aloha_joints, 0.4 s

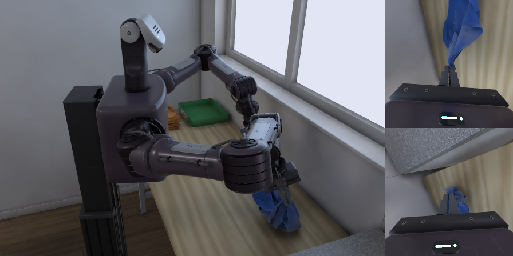R joints 109 42 -108 116 -73 -11 72, 505 -145 216, 37 0 -93, -93 -1 -37, 3. L joints 108 42 -106 116 -74 -10 73, 504 145 218, 37 0 -93, -93 -1 -37, 2. Torso joints 740. Base. Camera 166 -949 892, 5 89 -45, 100 -6 -1
[1.891, 0.728, -1.856, 2.019, -1.291, -0.181, 1.280, 0.02, 1.903, 0.725, -1.879, 2.021, -1.271, -0.183, 1.261, 0.02, 0.740, 0.000, 0.000, 0.000]

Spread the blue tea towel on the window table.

[1.889, 0.726, -1.857, 2.019, -1.289, -0.184, 1.282, 0.00, 1.900, 0.724, -1.877, 2.022, -1.272, -0.187, 1.263, 0.04, 0.746, 0.000, 0.000, 0.000]
